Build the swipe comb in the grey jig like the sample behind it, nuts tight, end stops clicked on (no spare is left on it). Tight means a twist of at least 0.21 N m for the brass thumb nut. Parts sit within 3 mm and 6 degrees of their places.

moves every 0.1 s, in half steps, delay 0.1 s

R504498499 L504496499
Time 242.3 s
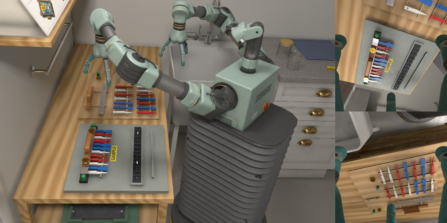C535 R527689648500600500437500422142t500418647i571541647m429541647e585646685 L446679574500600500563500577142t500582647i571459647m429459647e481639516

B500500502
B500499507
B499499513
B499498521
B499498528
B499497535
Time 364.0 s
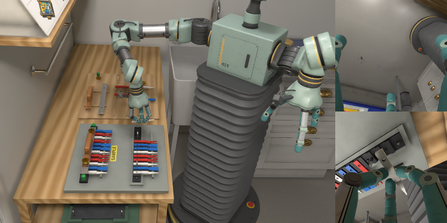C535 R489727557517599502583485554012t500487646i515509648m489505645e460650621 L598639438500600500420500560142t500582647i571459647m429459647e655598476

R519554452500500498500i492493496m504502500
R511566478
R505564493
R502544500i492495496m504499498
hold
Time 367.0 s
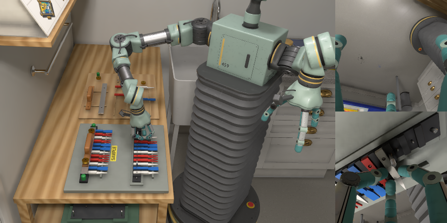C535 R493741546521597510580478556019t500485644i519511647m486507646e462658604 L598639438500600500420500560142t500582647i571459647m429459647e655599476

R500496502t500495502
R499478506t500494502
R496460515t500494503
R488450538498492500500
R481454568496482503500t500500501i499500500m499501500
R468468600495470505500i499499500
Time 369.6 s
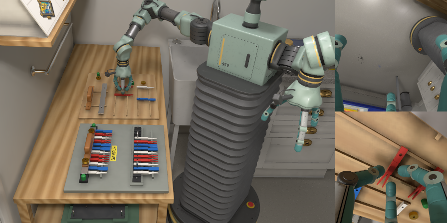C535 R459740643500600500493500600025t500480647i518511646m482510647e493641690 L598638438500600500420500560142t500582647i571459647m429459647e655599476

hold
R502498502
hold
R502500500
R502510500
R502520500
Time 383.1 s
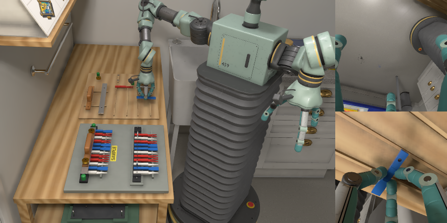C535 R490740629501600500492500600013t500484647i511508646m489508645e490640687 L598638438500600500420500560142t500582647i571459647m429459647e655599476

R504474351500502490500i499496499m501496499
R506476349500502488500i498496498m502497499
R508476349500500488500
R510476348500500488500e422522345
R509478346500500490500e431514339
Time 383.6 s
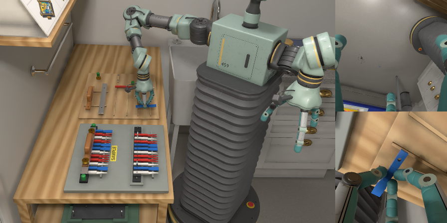C535 R490735601509600500493500600011t500484647i509508645m490508645e472647666 L598639438500600500420500560142t500582647i571459647m429459647e655599476

R507476347500502490500
R506478351500502490500
R507480359500502490500
R507482379500502490500
R507486404
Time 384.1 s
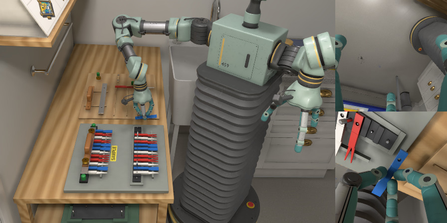C535 R492732572516599501494500600011t500484647i509508645m490508645e461649637 L598639438500600500420500560142t500582647i571459647m429459647e655599476

R504502435
R504520461498500498500
R503538481
R501544494
R500536500
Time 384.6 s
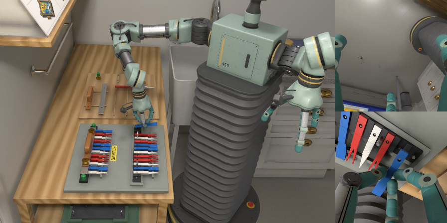C535 R492734561519598501494500600011t500484647i509508645m490508645e460651624 L598639438500600500420500560142t500582647i571459647m429459647e655599476

hold
R500508502500500500500
hold
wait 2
R502498502494502499500
R500500502488504498500
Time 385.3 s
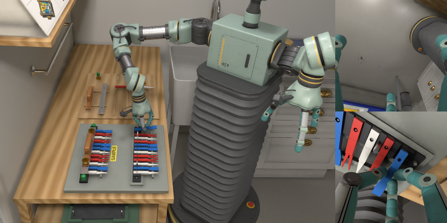C535 R492738561519598501494500600011t500484647i509508645m490508645e460654623 L598639438500600500420500560142t500582647i571459647m429459647e655599476

R501502504483506497500
R499504504481506497500
R501504504
R501504504492504499500
R502506502i499497499m501496499
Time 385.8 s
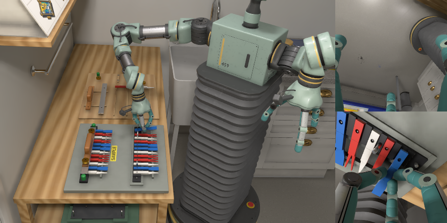C535 R492739561520598491498509600011t500484647i509508645m490508645e461655629 L598639438500600500420500560142t500582647i571459647m429459647e655599476

R502506502
R502506500
R500504500
R500502502
hold
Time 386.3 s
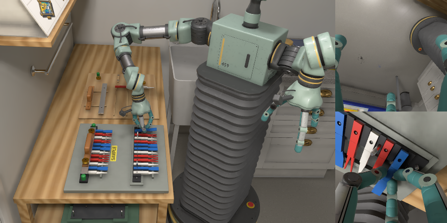C535 R492740561520597490499511599011t500484647i509508645m490508645e461656629 L598639438500600500420500560142t500582647i571459647m429459647e655599476

R502500502
hold
hold
Rt500505497m501498499
Rt500501498i503499500m497499500
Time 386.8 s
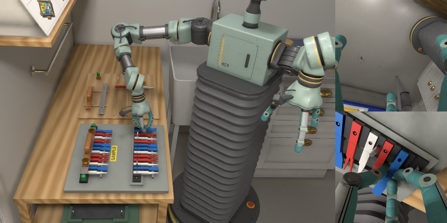C535 R492741561520597490499511599011t500484647i509508645m490508645e461656629 L598639438500600500420500560142t500582647i571459647m429459647e655599476

Rt500497499i507501501m494501501
Rt500496500i508502502m493502502
Rt500497500i508502502m493502502
Rm497502501
R500494502m499501500
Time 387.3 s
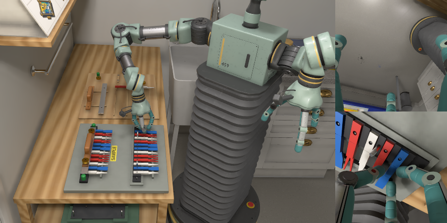C535 R492741561520597490499511599023t500480647i516509646m482510647e461656629 L598639438500600500420500560142t500582647i571459647m429459647e655599476

R500488502
R500480502i504502501
R500468502i502501501
R502460502i499500500
R502456502
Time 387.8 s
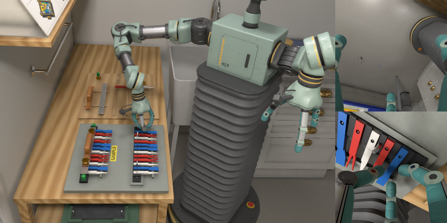C535 R492738561520597490499511599026t500479647i519511647m482510646e461655630 L598639438500600500420500560142t500582647i571459647m429459647e655599476

R502464502
R502476502
hold
hold
hold
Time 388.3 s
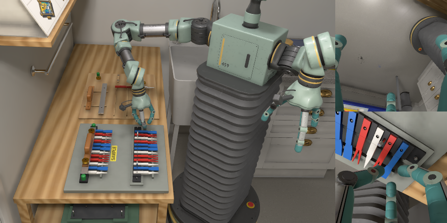C535 R492733561520597490499511599025t500479647i518510647m482510646e461652631 L598639438500600500420500560142t500582647i571459647m429459647e655599476

R486498516498488502500t500496500i504502500m496502500e499488508
R471500535498476502500t500489500i509505500m490505500
R449502561497460507500m491505500
R432502582497448507500
R421504598495438509500
R412506608498432511500
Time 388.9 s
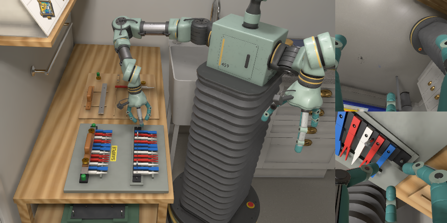C535 R486733568519598492482512598045t500469647i526515647m473515646e461650637 L598639438500600500420500560142t500582647i571459647m429459647e655599476

R409506610496428511500
R409506612496426513500
R409506612496424511500
R409506614498424512500
R407506612498424511500
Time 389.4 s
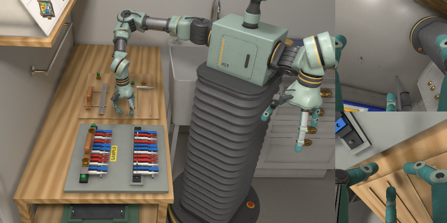C535 R469735588515599497440511579047t500468647i527515647m473516646e466647654 L598638438500600500420500560142t500582647i571459647m429459647e655599476

R407506612498424512500
R407506612496426511500
R409506614496426513500
R409504614496426513500
R409504612496426513500
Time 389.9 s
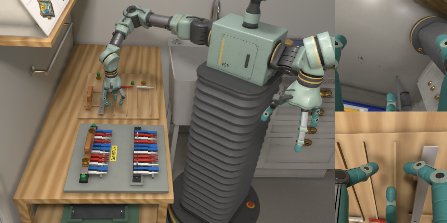C535 R451737610508600500409508542047t500468647i527515647m473516646e472645666 L598638438500600500420500560142t500582647i571459647m429459647e655599476

R412506608498428511500
R421508598498434511500
R440516577499452508500
R458520553499470506500
R479518530
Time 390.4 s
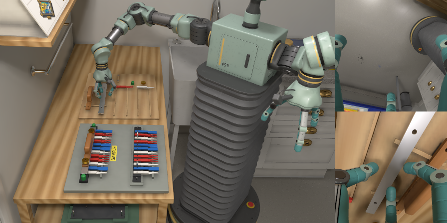C535 R434739629501600500400501499047t500468647i527515647m473516646e477644673 L598638438500600500420500560142t500582647i571459647m429459647e655599476

hold
hold
hold
hold
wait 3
R504496497
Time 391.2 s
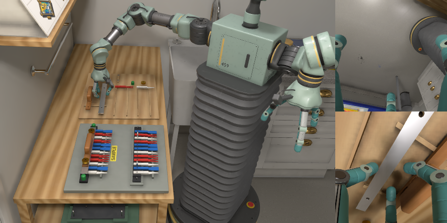C535 R431741633500600500400500493047t500468647i527515647m473516646e476645673 L598638438500600500420500560142t500582647i571459647m429459647e655599476

hold
hold
R502496500
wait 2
R502506502
R503516504
R505520503
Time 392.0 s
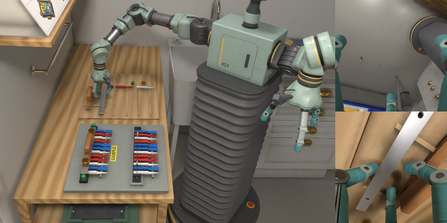C535 R431742633500600500400500493047t500468647i527515647m473516646e476645672 L598638438500600500420500560142t500582647i571459647m429459647e655599476

R505518503
R504516501
R502516502
R502514500500498500500
R502510500
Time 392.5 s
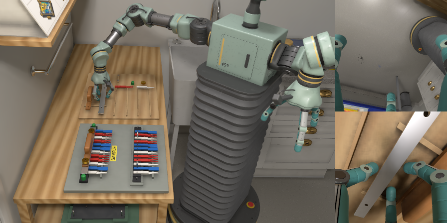C535 R431746633500600500400500493047t500468647i527515647m473516646e475645671 L598638438500600500420500560142t500582647i571459647m429459647e655599476

hold
hold
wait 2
Rt500505500i495497500m504498500
hold
Rt500505500i495497500m504498500
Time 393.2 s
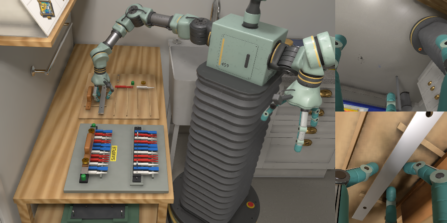C535 R431747633500600500400500492045t500470647i526515647m473515646e474646670 L598638438500600500420500560142t500582647i571459647m429459647e655599476

Rt500505500i495497500m504498500
Rt500500499i495497500m504498500
Rt500499499i495496499m504497500
Ri494496499m499500500
Rt500504499i497498498m501499499
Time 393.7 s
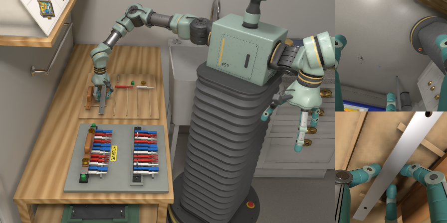C535 R431747633500600500400500492034t500472647i519512647m479513647e474646670 L598638438500600500420500560142t500582647i571459647m429459647e655599476

Rt500509498i495496497m506496497
hold
Rt500507498m505496498
Rt500506498i497495498m503496499
Rm502496499
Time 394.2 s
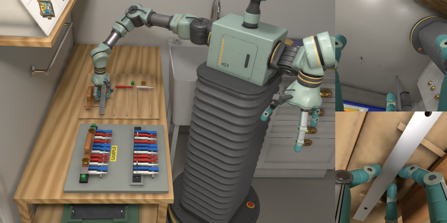C535 R431747633500600500400500492030t500474646i517511646m482512646e474646670 L598638438500600500420500560142t500582647i571459647m429459647e655599476

Ri497494498
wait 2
R505478495
R510460484i498494498m501495499
R523446456
R538446425
R552452396
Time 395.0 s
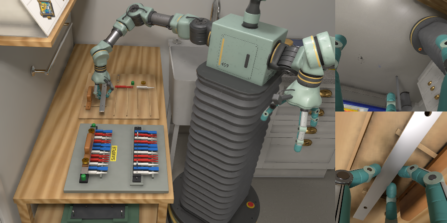C535 R433742630500600500400500492030t500473647i517511646m481511646e475645671 L598638438500600500420500560142t500582647i571459647m429459647e655599476

R559460379500502500500
R562468370
R565474366i499495499m501495499
R568478367
R567480365
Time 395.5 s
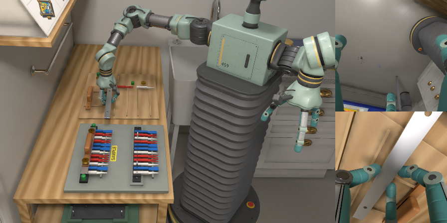C535 R443736607500600500400500493030t500473647i517511646m481511646e472646665 L598639438500600500420500560142t500582647i571459647m429459647e655599476

R567484365e458512405
R567486363e458510391
R567488365e461508383
R567490365
R567490365
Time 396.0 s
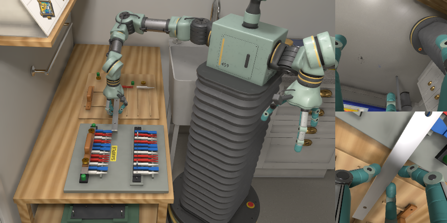C535 R456734581500600500400500493030t500473647i517511646m481511646e464648648 L598638438500600500420500560142t500582647i571459647m429459647e655599476

R567488365
R567488365
R567490365
R567490365
R566490368
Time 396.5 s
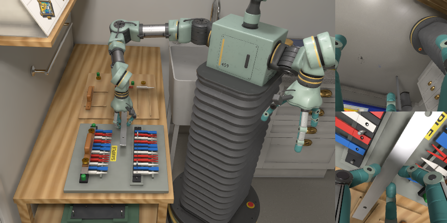C535 R468733555500600500400500493030t500473647i517511646m481511646e460650624 L598639438500600500420500560142t500582647i571459647m429459647e655599476

R561490377498502500500i494496497m504498498
R555492390
R546494411
R536496433i497495498m503496499
R526498451
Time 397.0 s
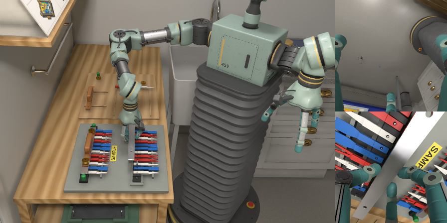C535 R478732533500600500400500493028t500473647i515511645m483511645e462652600 L598639438500600500420500560142t500582647i571459647m429459647e655599476

R520502462
R514502475
hold
hold
hold
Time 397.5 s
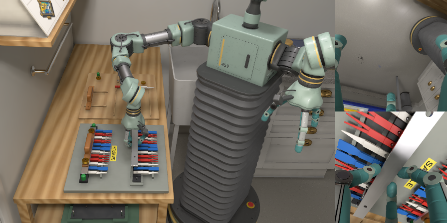C535 R481733526500600500400500493028t500473647i515511645m483511646e464653593 L598639438500600500420500560142t500582647i571459647m429459647e655599476

R500498502
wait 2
R505500503504500497500
R511502502506502497500
R516506501507502495500
R516506501505502495500
R512506500
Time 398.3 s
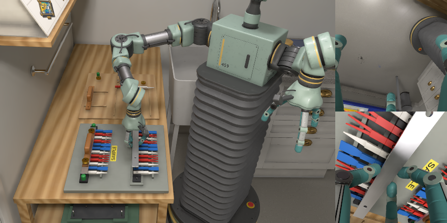C535 R482733526502600502400502494028t500473647i515511645m483511646e464654591 L598639438500600500420500560142t500582647i571459647m429459647e655599476

R508504501502500498500
R504504501
R503504504
R501504504
R501506504
